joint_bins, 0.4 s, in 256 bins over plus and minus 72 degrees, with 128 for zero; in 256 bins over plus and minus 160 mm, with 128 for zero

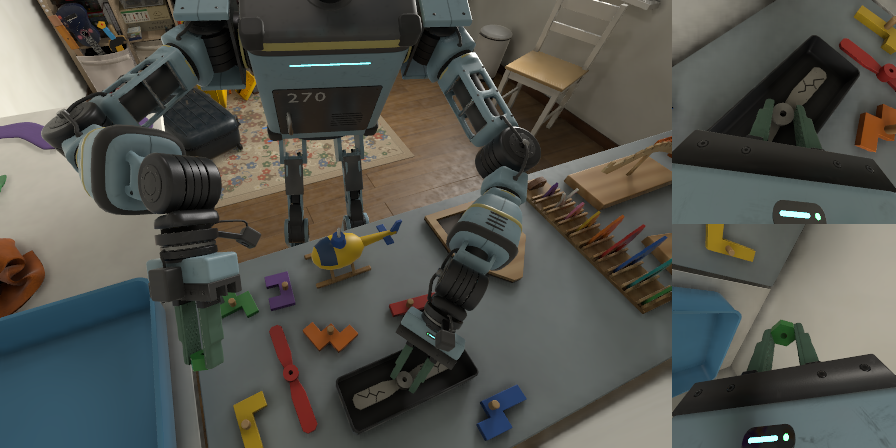R joints 109 38 -68 92 -135 71 -94, 714 -215 272, 77 4 -64, 34 82 46, 29. L joints 95 23 -81 63 -106 34 -6, 718 85 27, 52 -48 -70, -68 -73 -1, 29. Torso joints 376. Base. Camera 855 -78 686, -62 9 -78, 12 99 2

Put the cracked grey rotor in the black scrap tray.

128 128 128 128 128 128 128 43 129 129 128 130 127 129 129 102 128 128 128 128
